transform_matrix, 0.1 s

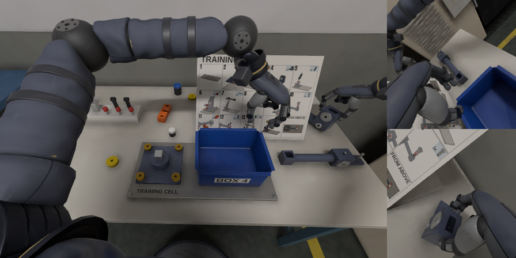R 732 -320 88, 0 0 -100, 67 74 0, 50, tips 15 14 125, 24 79 125, 7 79 125, -10 41 57, -21 41 52. L 481 -48 192, -1 0 -100, -9 100 0, 38, tips 15 -20 124, 24 -74 125, 6 -74 125, -10 -40 66, -21 -39 60. Base. Head 19 48. Camera 125 25 509, 63 22 -75, 33 -94 0
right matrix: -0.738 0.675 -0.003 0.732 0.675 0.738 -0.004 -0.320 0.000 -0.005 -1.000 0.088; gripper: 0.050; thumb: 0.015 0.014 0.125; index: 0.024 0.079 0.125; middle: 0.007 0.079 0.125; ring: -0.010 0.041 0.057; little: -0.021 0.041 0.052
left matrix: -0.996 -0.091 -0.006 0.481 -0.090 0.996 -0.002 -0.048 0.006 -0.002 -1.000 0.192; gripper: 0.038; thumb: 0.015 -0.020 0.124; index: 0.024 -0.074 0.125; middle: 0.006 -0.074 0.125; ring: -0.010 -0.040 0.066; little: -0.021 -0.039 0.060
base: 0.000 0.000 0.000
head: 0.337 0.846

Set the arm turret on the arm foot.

right matrix: -0.738 0.675 -0.001 0.731 0.675 0.738 -0.003 -0.320 -0.001 -0.002 -1.000 0.091; gripper: 0.035; thumb: 0.018 0.049 0.115; index: 0.022 0.060 0.121; middle: 0.006 0.061 0.120; little: -0.021 0.042 0.051
left matrix: -0.996 -0.090 -0.005 0.479 -0.090 0.996 -0.002 -0.048 0.005 -0.002 -1.000 0.193; index: 0.023 -0.074 0.125; little: -0.022 -0.039 0.059
head: 0.336 0.845
